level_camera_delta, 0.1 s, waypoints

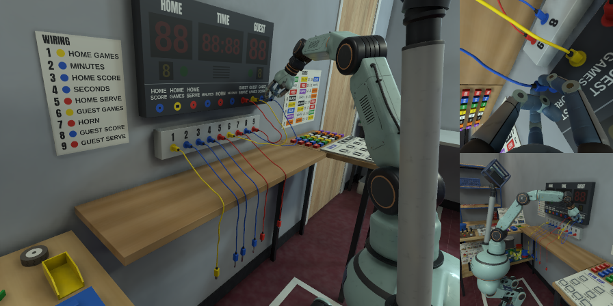R 195 132 1208, -41 83 38, -62 -56 55, 21, tips 0 28 100, 13 4 146, -13 4 146. Base. Camera 1262, 1 32 95, 100 -5 0

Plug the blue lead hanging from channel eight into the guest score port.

R500500500499499500485t500500500i489498495m511498495 B500500500
